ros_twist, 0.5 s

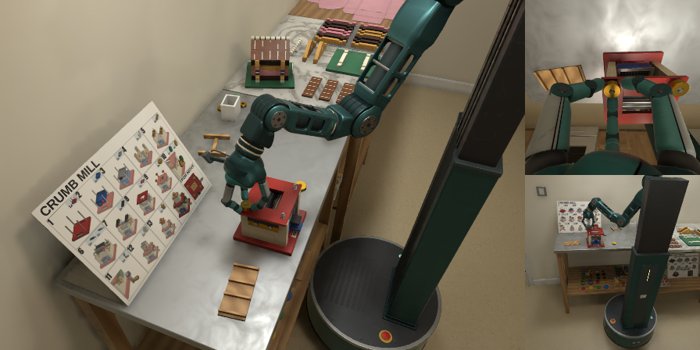R 375 390 994, 0 0 -100, -47 -88 0, 28, tips 0 -23 151, 21 12 153, -17 10 151. Base. Camera 88 965 1700, 28 -67 -69, -92 -39 0

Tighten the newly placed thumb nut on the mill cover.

twist: {linear: {x: 0.002, y: -0.001, z: 0.000}, angular: {x: 0.00, y: 0.00, z: 0.50}}
gripper: {position: 0.028}
thumb: {thumb_x: 0.000, thumb_y: 0.002, thumb_z: 0.000}
index: {index_x: 0.000, index_y: 0.000, index_z: 0.000}
middle: {middle_x: 0.000, middle_y: 0.000, middle_z: 0.000}
cmd_vel: {linear: {x: 0.000, y: 0.000}, angular: {z: 0.000}}
